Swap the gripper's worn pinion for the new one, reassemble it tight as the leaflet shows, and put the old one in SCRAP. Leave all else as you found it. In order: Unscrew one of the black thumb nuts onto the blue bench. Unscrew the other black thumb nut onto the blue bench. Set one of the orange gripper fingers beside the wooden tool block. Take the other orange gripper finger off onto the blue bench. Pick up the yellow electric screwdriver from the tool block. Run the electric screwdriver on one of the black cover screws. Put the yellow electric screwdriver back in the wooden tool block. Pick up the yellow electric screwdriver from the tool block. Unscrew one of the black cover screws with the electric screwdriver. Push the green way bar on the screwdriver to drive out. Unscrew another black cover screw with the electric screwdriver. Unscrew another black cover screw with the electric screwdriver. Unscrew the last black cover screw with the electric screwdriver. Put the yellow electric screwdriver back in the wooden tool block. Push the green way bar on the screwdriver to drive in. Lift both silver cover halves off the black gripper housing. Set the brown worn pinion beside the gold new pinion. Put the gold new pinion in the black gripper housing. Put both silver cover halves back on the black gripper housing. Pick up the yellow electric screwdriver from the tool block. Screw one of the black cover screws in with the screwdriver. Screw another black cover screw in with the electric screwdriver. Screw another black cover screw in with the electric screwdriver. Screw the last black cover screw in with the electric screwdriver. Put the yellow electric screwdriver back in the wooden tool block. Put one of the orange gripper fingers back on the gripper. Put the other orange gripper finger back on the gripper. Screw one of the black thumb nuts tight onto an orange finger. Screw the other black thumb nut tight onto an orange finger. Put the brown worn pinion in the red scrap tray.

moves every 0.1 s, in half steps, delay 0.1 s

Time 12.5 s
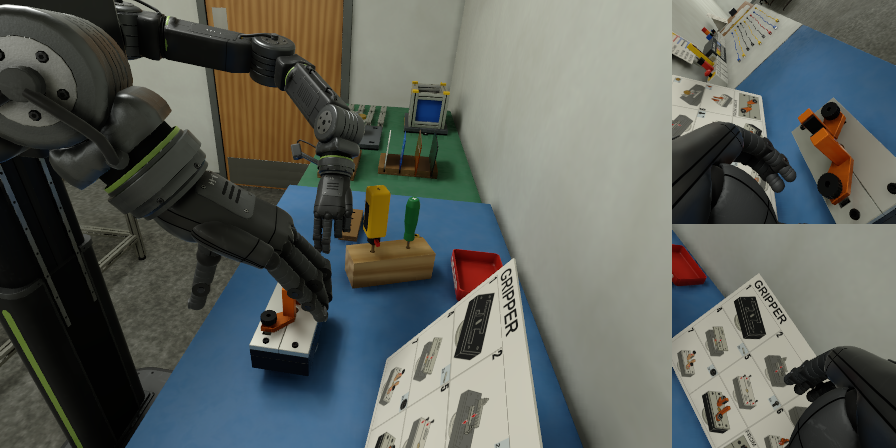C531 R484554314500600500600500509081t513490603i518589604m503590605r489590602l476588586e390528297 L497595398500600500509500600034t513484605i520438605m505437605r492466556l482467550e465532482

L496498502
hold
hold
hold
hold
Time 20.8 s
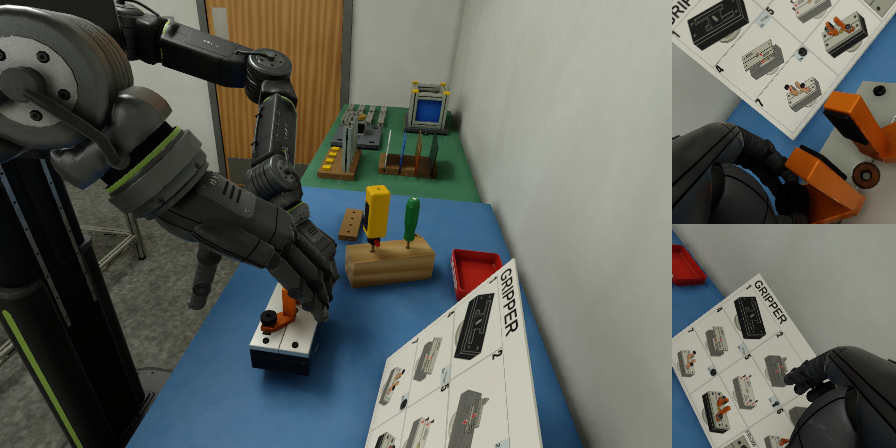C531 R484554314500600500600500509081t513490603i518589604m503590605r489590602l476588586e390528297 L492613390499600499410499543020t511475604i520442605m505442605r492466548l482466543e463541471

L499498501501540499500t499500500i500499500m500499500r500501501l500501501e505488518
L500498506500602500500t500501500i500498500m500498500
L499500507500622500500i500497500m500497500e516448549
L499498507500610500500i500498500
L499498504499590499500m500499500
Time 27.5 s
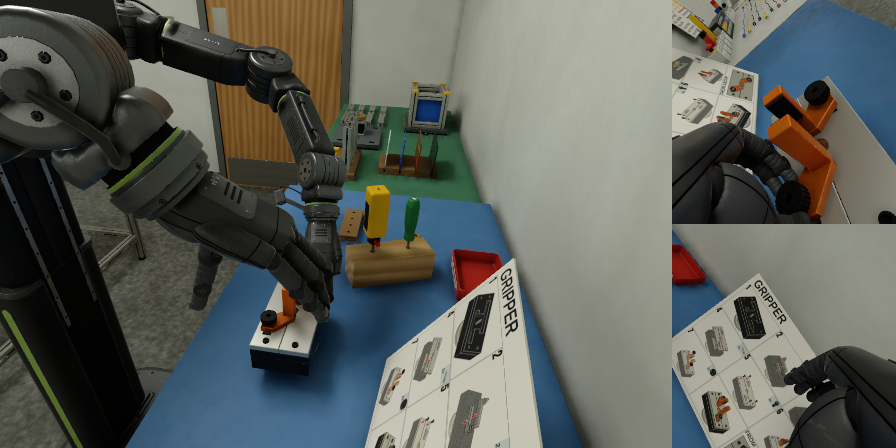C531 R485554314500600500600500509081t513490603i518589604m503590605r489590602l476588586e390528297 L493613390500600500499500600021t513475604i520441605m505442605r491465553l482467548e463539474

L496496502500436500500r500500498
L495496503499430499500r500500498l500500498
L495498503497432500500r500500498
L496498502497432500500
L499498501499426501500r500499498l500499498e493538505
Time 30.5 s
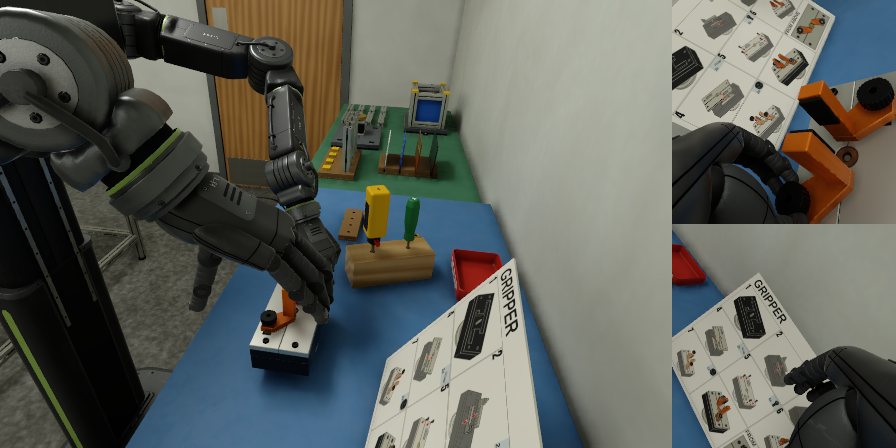C531 R485554313500600500600500509081t513490603i518589604m503590605r489590602l476588586e390528297 L492613390499600500436499577021t512475604i520442605m505442605r492465548l482466543e464535475

L499498499499370499500
L497498500500396497500t503487496r499499499e483534432
L497498500501438499500
hold
Lt504486496
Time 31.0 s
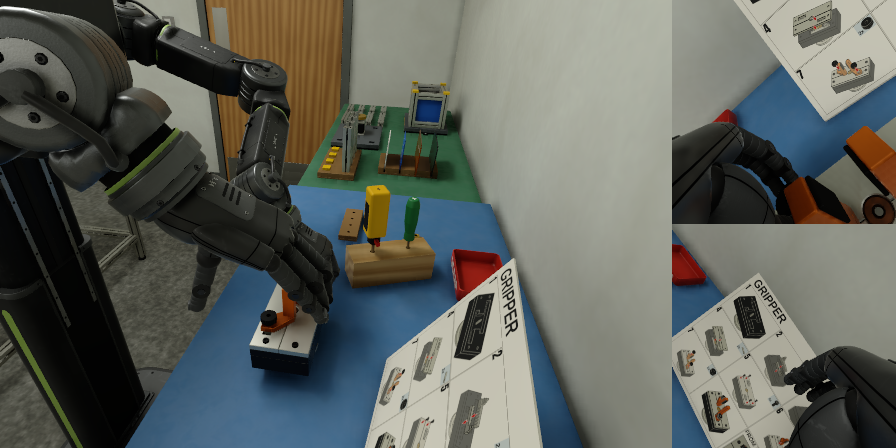C531 R485554313500600500600500509081t513490603i518589604m503590605r489590602l476588586e390528297 L492613390500600499400500509021t512476604i520443605m506443605r491464547l482465543e461544465

L499498504
hold
L499498501500528500500t501493498i499503499m500503499
L500498503500570500500t499500500i500500499m500499500
L499498504500606500500t499501500i500499500e516466563
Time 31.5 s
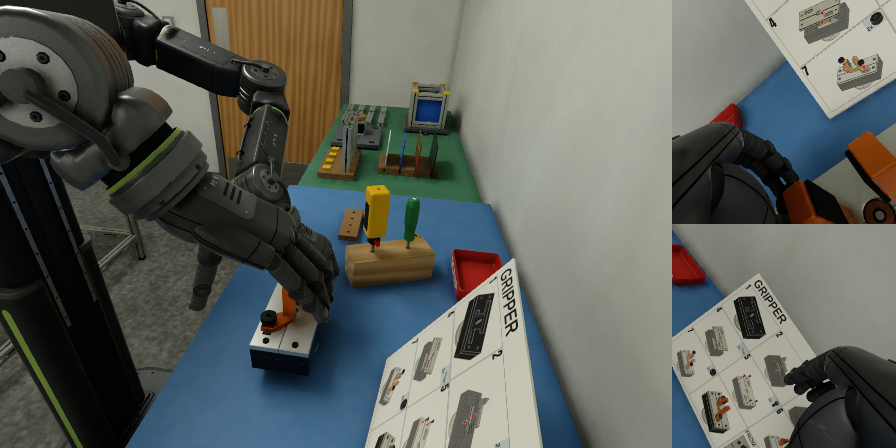C531 R485554313500600500600500509081t513490603i518589604m503590605r489590602l476588586e390528297 L492613390500600500400500509021t513476604i520443605m505443605r491464547l482465543e461544464

L498500506500624500500t499501500i500498500m500498500
L498500506500618500500t499501500i500498500m500497500e515444537
L499498504497600500500t500502500i500498500
L499496504497584500500
L500496503497576500500t501498500i500502500m500503500r501502508l500502507
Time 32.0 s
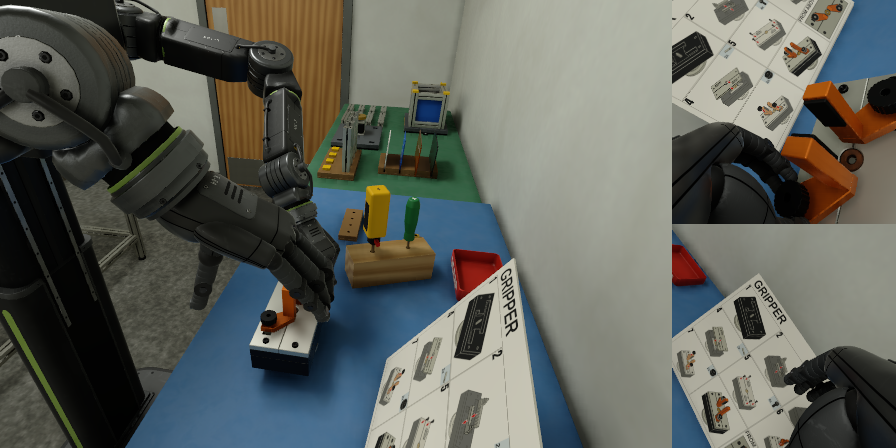C531 R485554314500600500600500509081t513490603i518589604m503590605r489590602l476588586e390528297 L492613390500600501439499579027t512479605i520440605m505439605r491464547l482465543e465535474

L501494501499572499500i500505500m500505500e500502494
L503494500499570499500m500499500
L500496503499570501500t500497500i499500500m500500499
L498498506497554500500t500491498i499501499m500502499r500500499l501500499
L496498504497510500500t501486495i499505498m500506498r499500497l501500498
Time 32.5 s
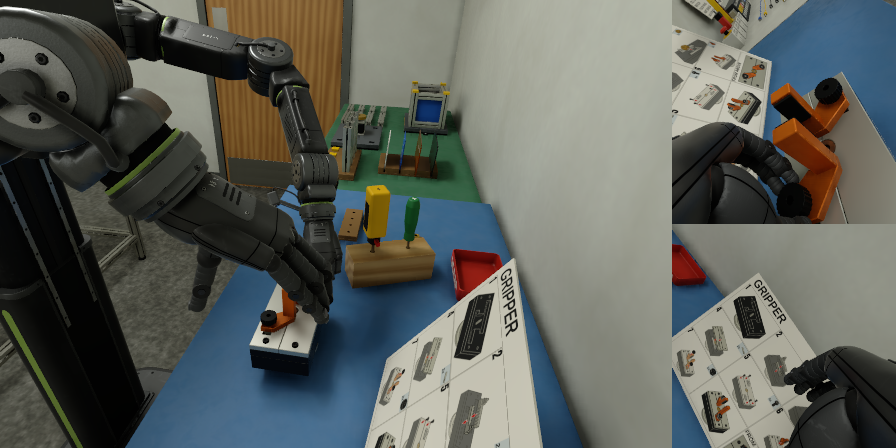C531 R485554313500600500600500509081t513490603i518589604m503590605r489590602l476588586e390528297 L493613390500600501489499599024t513478605i520442606m505440605r492466555l482467550e464536474

L496498502499464499500t501486495i500508498m500506498
L497498500500438500500t500491498i500507499m500505499r500500498l501500498
L496498502500430500500t501490498r500500498l501500498
L495498503499432501500t502488497i499507499m499506499r500500498
L493498502497432500500t502486496r500500498l500500498
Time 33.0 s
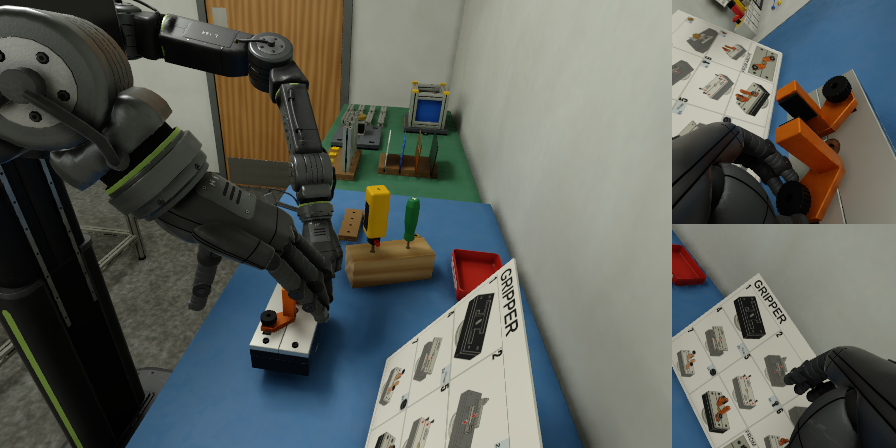C531 R484554313500600500600500509081t513490603i518589604m503590605r489590602l476588586e390528297 L493613390500600501471499596021t512476604i521442605m506443605r492466552l483467547e465531473

L496498502497428500500r500500498l500500498
L499498501499410499500r500500498
L499498501499390499500t504487496m500506498r500499498l500499498e487556472
L499498499499376499500
L499496499500380497500t503489497i499506498m500505498
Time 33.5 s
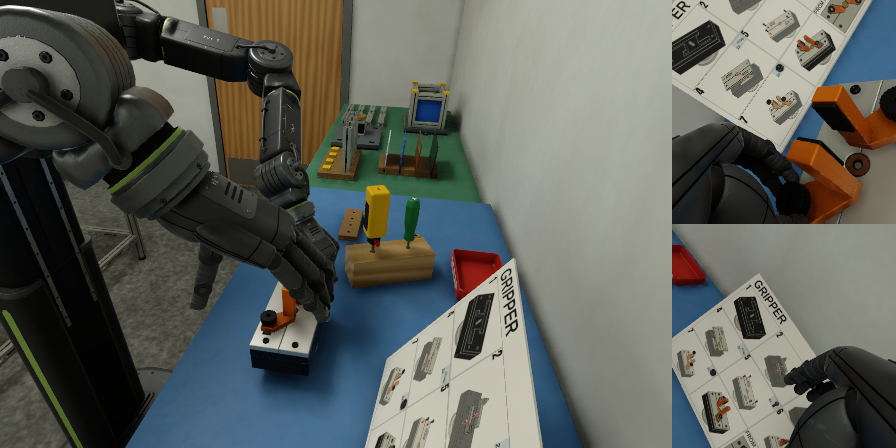C531 R485554314500600500600500509081t513490603i518589604m503590605r489590602l476588586e390528297 L492613390499600500421499561020t511475604i521442605m505443605r492466549l482467544e464537473

L499498501500448497500t500496499i499502499m500502499l500500501e492518466
L499498501501532499500t499500500i500499500m500499500r500501501
L500498506500596500500t500501500i500498500m500498500e514464547
L499498507501622501500i500497500m500497500l500501500
L498498509500612500500t500501500
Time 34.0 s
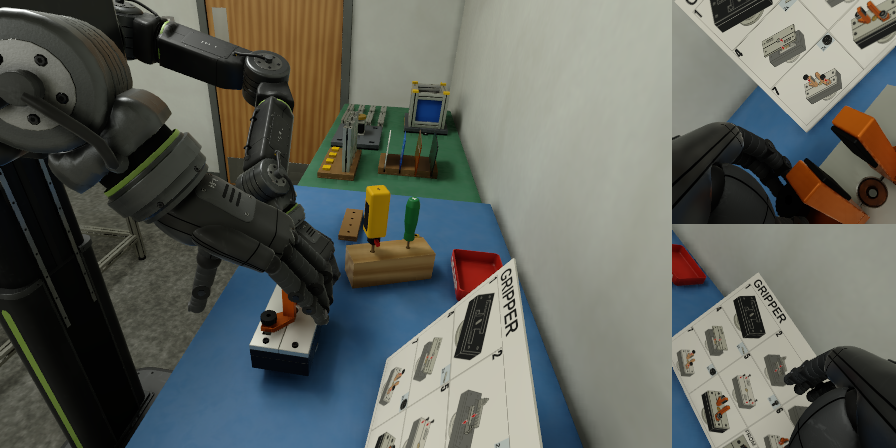C531 R485554313500600500600500509081t513490603i518589604m503590605r489590602l476588586e390528297 L492613390500600500410500543024t511478605i520441605m505442605r492466549l482467544e463539470

L499498504499592501500m500499500
L499498501499576501500m500501500
L501496501497570500500t501498500m501502500r500500507l500500506e505476486
L501494501499568499500t501498500m501500500e496522504
L500494503499568499500t502494499i499503500m500501500r500500504l501499504
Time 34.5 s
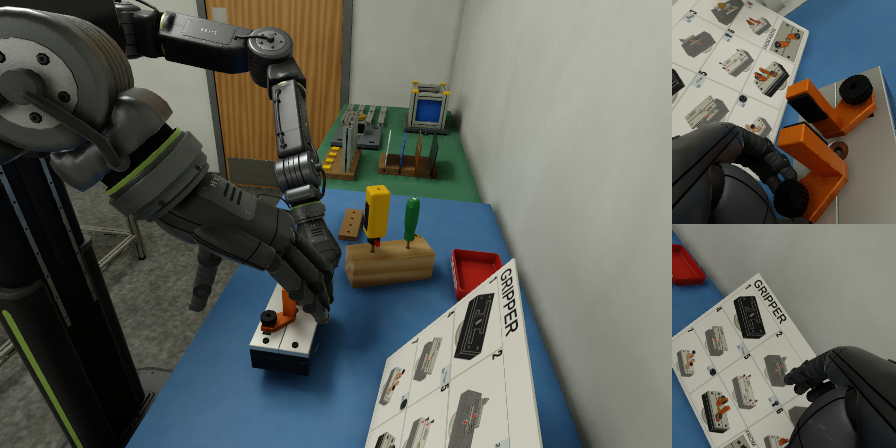C531 R485554313500600500600500509081t513490603i518589604m503590605r489590602l476588586e390528297 L492613390500600501461499592026t511478605i520439605m505441605r492467551l482468546e465529472

L497496503497570500500t502489497i499506499m500504499r500499498l501499499e482588508
L497498503497550500500t502485495i499507498m500506498r500500497
L497500503497504500500t500487496l500500498
L497498503500460500500t500487496i499507499m500506498r500500498l500500498
L496498502500434500500r500500498e515434492
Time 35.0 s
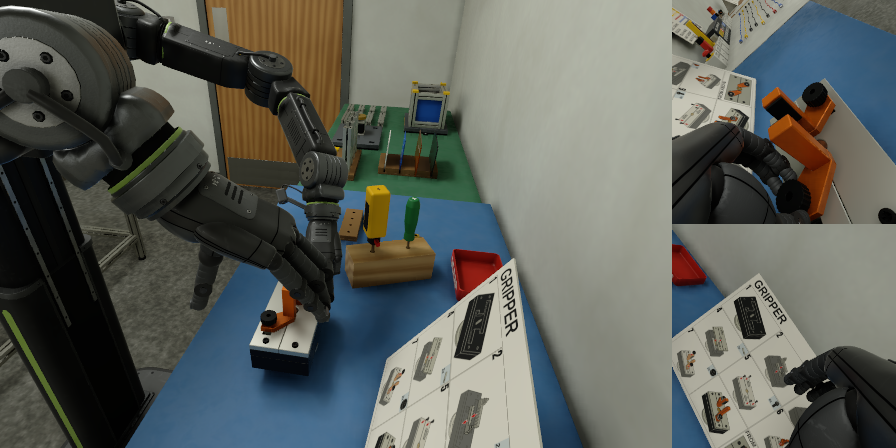C531 R485554314500600500600500509081t513490603i518589604m503590605r489590602l476588586e390528297 L493613390500600500498500600021t514474604i520441605m505442604r492466553l482467548e463541475

L495498503500428500500r500500498l500500498
L495498503499430501500r500500498
L496498502497428500500
L499498501499420499500r500499498l500499498
L499498501499400499500e488550487
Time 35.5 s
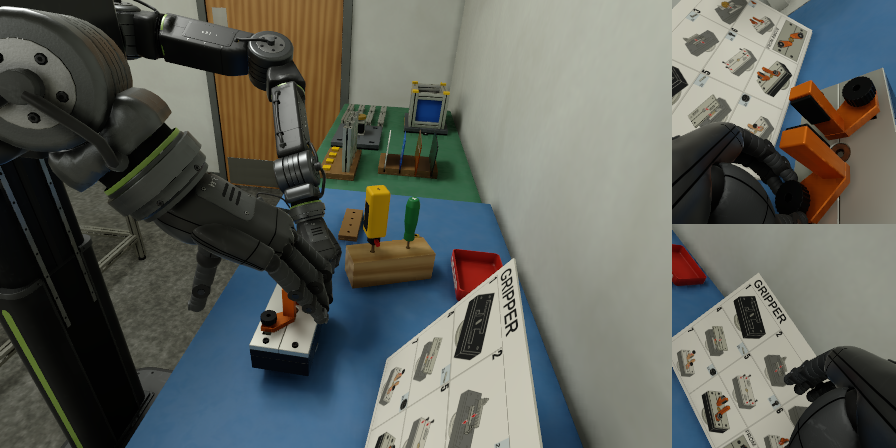C531 R485554313500600500600500509081t513490603i518589604m503590605r489590602l476588586e390528297 L492613390499600500445499583021t512474604i520441605m506441605r492466550l482467545e465535475

L500498500499382499500
L500498500499372499500r499499499l500499499e483546434
L500498500500402497500t502492498i500504499m500504499
L499498501500482497500t500498500i500501500m500501500r500500501l500500501
L500498503501562499500t500500499i500498500m500499500r501501501l500501501
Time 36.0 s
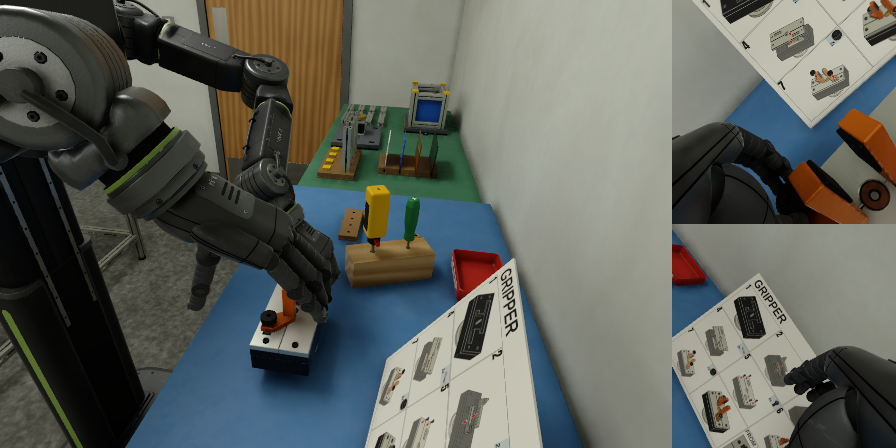C531 R484554313500600500600500509081t513490603i518589604m503590605r489590602l476588586e390528297 L492613390499600499403500523021t512475604i520442605m506442605r492465548l482465543e462543467

L500498506501610499500t501500500i500497500m500498500e514460553
L499500507500620500500
L499498507500606500500t500499500
L499498504499590501500i500501500
L499496501499578501500i500500501r499500503l501501503
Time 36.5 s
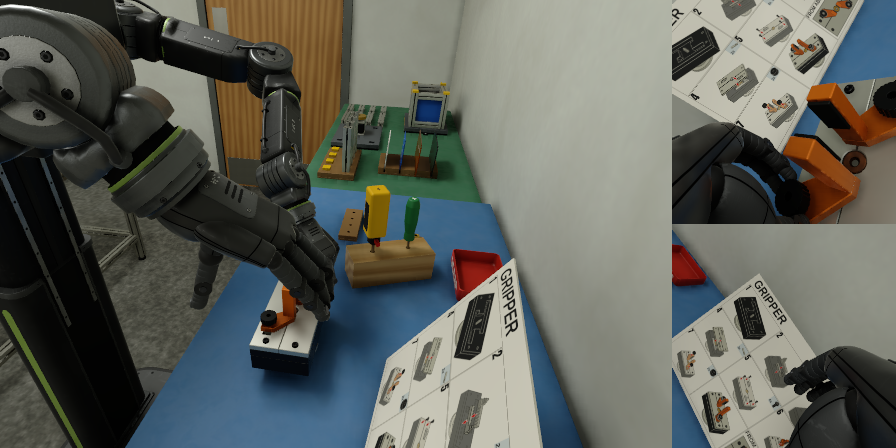C531 R485554314500600500600500509081t513490603i518589604m503590605r489590602l476588586e390528297 L492613390500600501436499577025t512476604i520439605m506440605r492466549l482466544e464536474

L501494501497572500500t501499500i500501500r499500507l501501506
L503492500499570499500t501493498i500503499m500503499r499500505l500501504e493538505
L501494501497570500500t501488497i499506499m499506499r500499500l500499500
L499496504497564500500t501486496i499506499m499506499r500500498l500500498
L499498504497524500500i499506499m500506499r500500498l501500498
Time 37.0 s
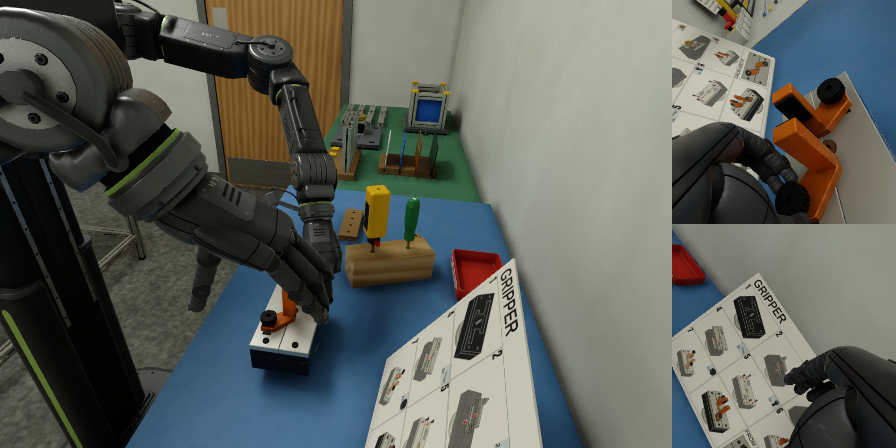C531 R485554314500600500600500509081t513490603i518589604m503590605r489590602l476588586e390528297 L493613390500600501491499600021t514475604i520441605m505441605r492466553l482467548e464539474

L497498500499476499500t500487496i500507498m500507498r500500498l501500498
L497498500500442500500t499487496r500500498
L496498502500432500500r500500498l500500498e513422479
L496498504499432501500r500500498l500500498
L497498503499432501500
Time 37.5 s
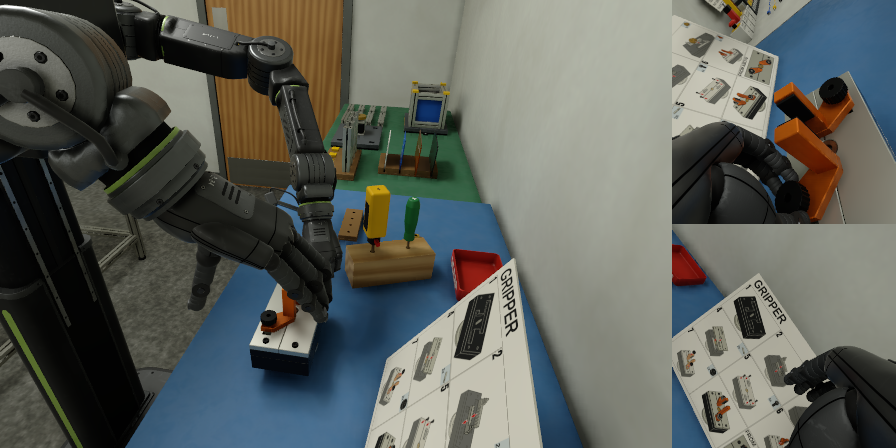C531 R484554313500600500600500509081t513490603i518589604m503590605r489590602l476588586e390528297 L493613390500600501474499596020t513475604i520442605m505442605r492466550l483467545e465532473

L497498503497430500500r500499498
L499498501499416499500
L499498501499396499500e489554479
L499496501499380499500
L500496500500372497500
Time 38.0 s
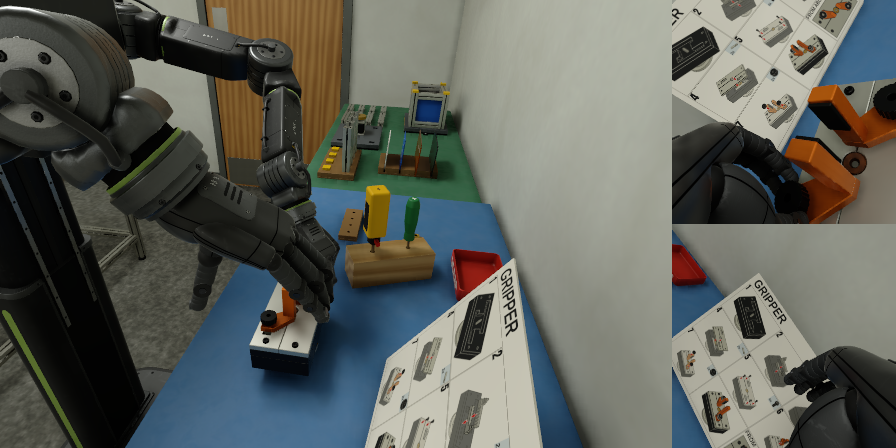C531 R485554314500600500600500509081t513490603i518589604m503590605r489590602l476588586e390528297 L492613390499600500419499558020t512474604i521442605m505441605r492465548l482467544e464538471

L500496500500396497500e483534434
L500498503500438497500
hold
hold
hold
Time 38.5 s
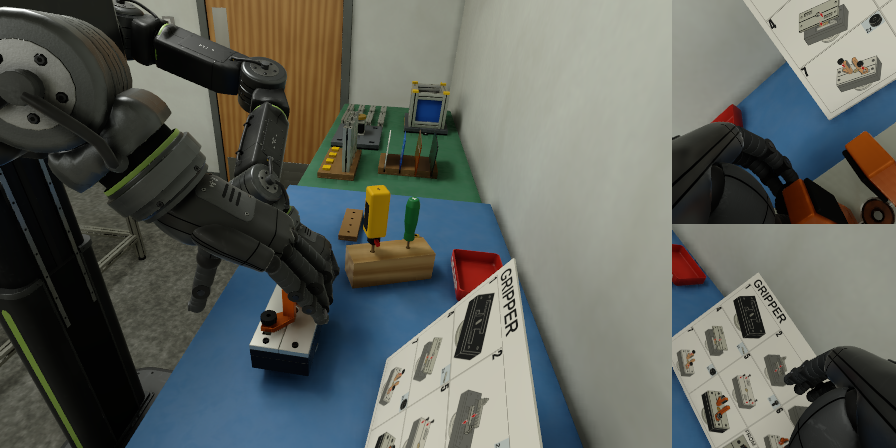C531 R485554313500600500600500509081t513490603i518589604m503590605r489590602l476588586e390528297 L492613390500600499400501506020t512475604i520442605m505442605r492465548l482467544e462543463

L497498503500500500500t502485495i498505499r500499499l500499499
hold
hold
hold
hold
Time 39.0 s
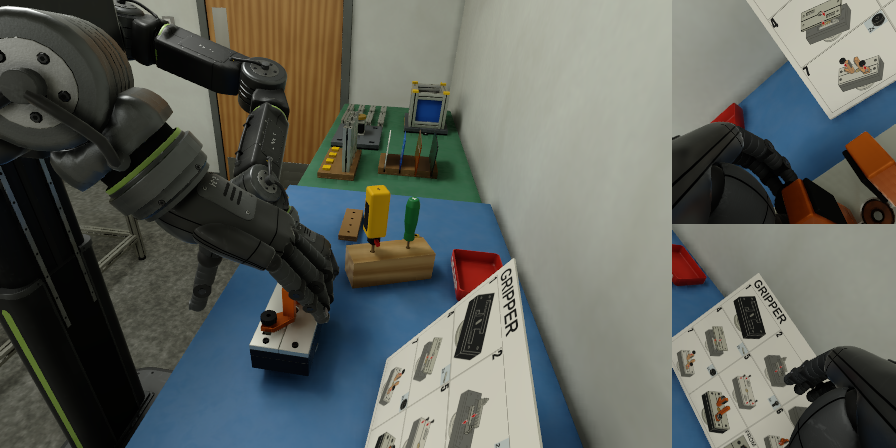C531 R485554313500600500600500509081t513490603i518589604m503590605r489590602l476588586e390528297 L492613390501600499400501506020t512475604i519442605m505442605r492464547l482466543e462543463

hold
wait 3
L500498503501544501500t501491497i500504499m500504498
L502498504501588501500t500498500i500501500m500501500e514472553
L500498506500620500500t500501500i500499500m500499500
L500498506500626500500t500501500i500498500m500498500e516448551
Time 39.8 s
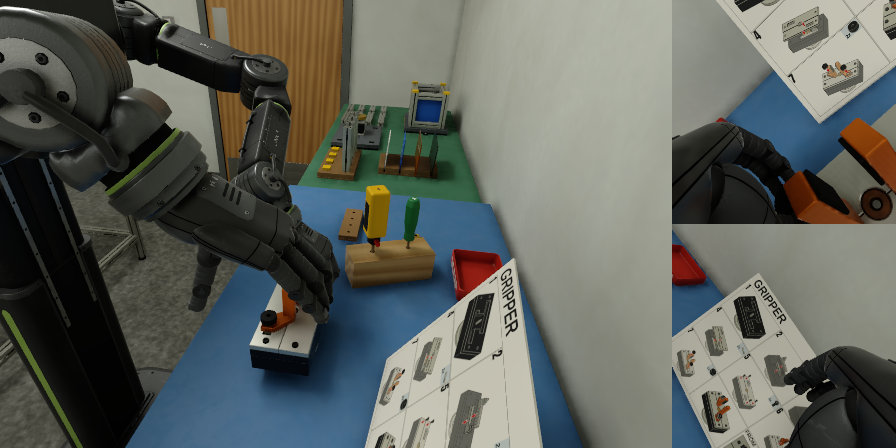C531 R485554313500600500600500509081t513490603i518589604m503590605r489590602l476588586e390528297 L492613390500600500404500527021t513476604i520442605m505442605r492464547l482466543e463541467

L499498504497610500500i500498500m500498500
L499496504497590500500
L499496504497576500500t499500500m500500501
L500496503499570499500t499499500i500503500m501503500r500502508l500502507e502478491
L503496500499568499500i500504500m501505500e496528502
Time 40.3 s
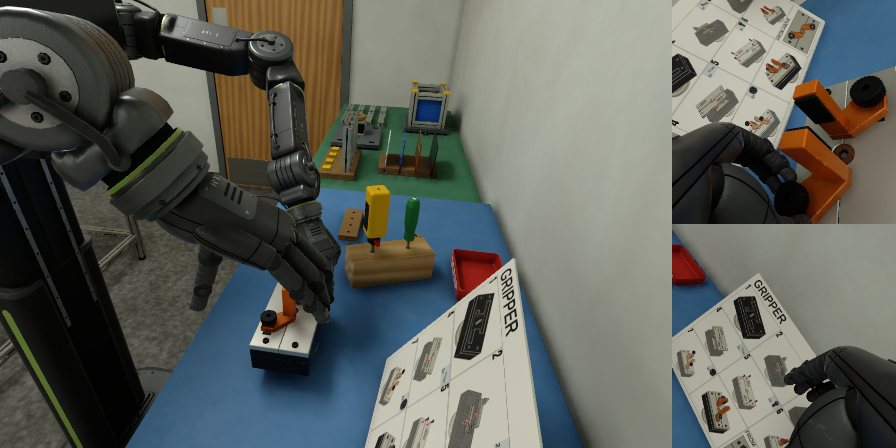C531 R485554313500600500600500509081t513490603i518589604m503590605r489590602l476588586e390528297 L492613390500600501452499588025t513477604i520439605m505440605r492464547l482466543e465530473

L500496500499570501500
L497496503499572501500t500499500i500499500m500500499e481588510
L496496504497546500500t500492498i500501500m500501499l500499500
L496498504497498500500t501486496i500505499m500503499r500500498l501499498
L497500503499456499500t501485495i499508498m500506498
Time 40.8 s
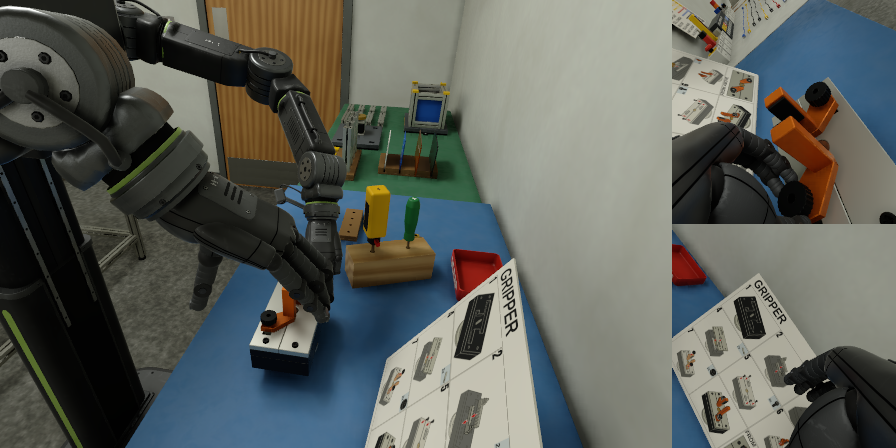C531 R485554314500600500600500509081t513490603i518589604m503590605r489590602l476588586e390528297 L493613390500600500499500600023t513477605i520440605m505443605r492466555l482468550e463540474

L496498502500434500500t501489496i499507498r500500497l501500498e514432491
L493498502500428500500t502488496i499508498l500500498
L493498502499428501500r500500498l500500498
L496498502497428500500i499507499r500500498l500500498
L497498500497418500500r500500498l500500498e493540499
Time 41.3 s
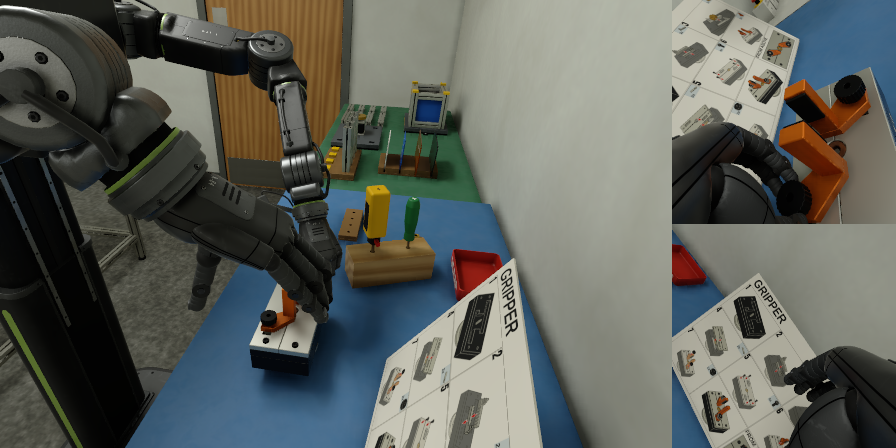C531 R485554313500600500600500509081t513490603i518589604m503590605r489590602l476588586e390528297 L493613390500600501458499591020t511475604i520442605m506443604r492466552l482467547e465531474

L497496500499398499500
L499496499499382499500t504487496r500500498l500499498
L499496499500372497500e482550436
L499496499500408497500t502493498i499504499m500503499
L499498501501490499500t500499500i500501500m500501500r500500501l500501501
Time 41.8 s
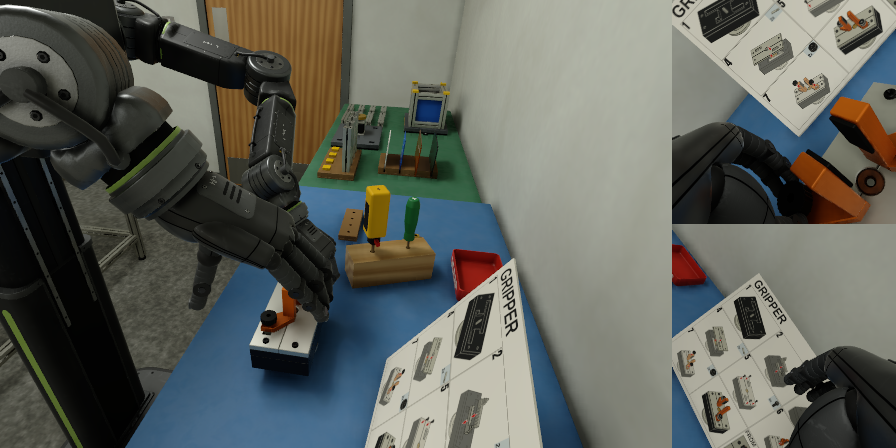C531 R485554314500600500600500509081t513490603i518589604m503590605r489590602l476588586e390528297 L493613390499600499407500536020t511475604i520442605m506444604r492466549l482466544e463542470

L499498501500568500500t500501500i500499500m500499500e509478535
L499498507501614501500i500497500m500498500
L496498507500620500500m500498500e515448540
L499498507500604500500e512446516
L499498504499586501500m500499500
